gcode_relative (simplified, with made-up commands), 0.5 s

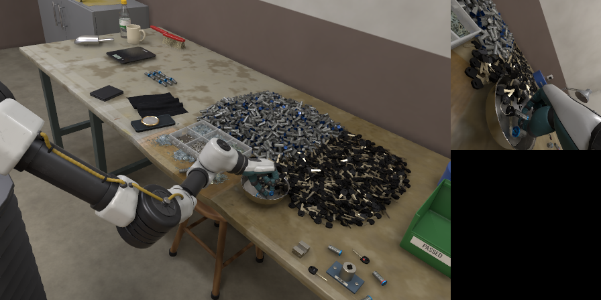R 382 -738 37, -15 -47 -87, 52 -78 34, 2, tips 15 33 125, 16 58 126, 6 44 73, -10 40 65, -21 39 58. Camera -418 -544 715, 82 -5 -56, 1 -99 10

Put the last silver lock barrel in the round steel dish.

G91 G1 X0.0 Y-0.3 Z-1.8 A0.0 B0.0 C0.0 S0.0
